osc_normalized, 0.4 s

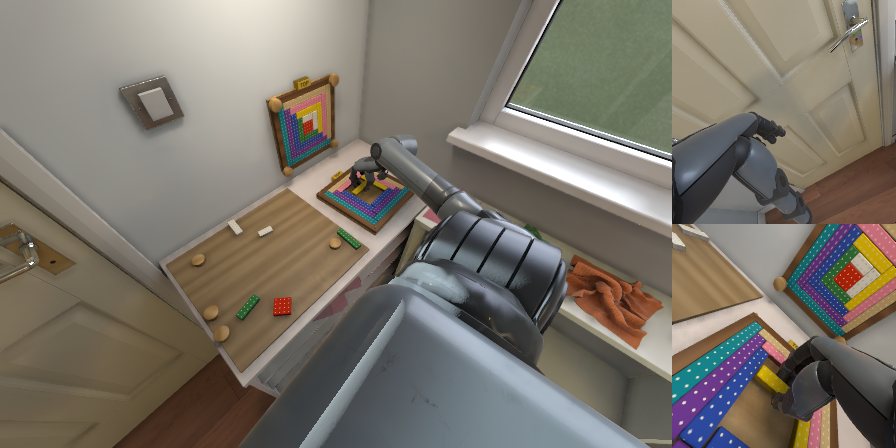R 455 -630 34, 2 -3 -100, 100 5 2, 17, tips 17 31 123, 25 65 124, 6 64 125, -13 42 57. L 495 471 236, 0 0 -100, -100 0 0, 96, tips 17 13 122, 29 -106 123, 6 -107 125, -18 -107 121. Base. Head -50 51. Camera 99 -59 640, 40 -49 -78, -77 -64 0

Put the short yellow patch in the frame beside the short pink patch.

[-0.001, -0.002, -0.042, 0.000, 0.000, 0.000, 0.95, -0.005, -0.038, 0.011, 0.000, 0.012, 0.004, 0.000, 0.015, 0.007, -0.001, 0.008, -0.003, 0.000, 0.000, 0.000, 0.000, 0.000, 0.000, -1.00, 0.000, 0.000, 0.000, 0.000, 0.000, 0.000, 0.000, 0.000, 0.000, 0.000, 0.000, 0.000, 0.000, 0.000, 0.000, 0.000, 0.000]
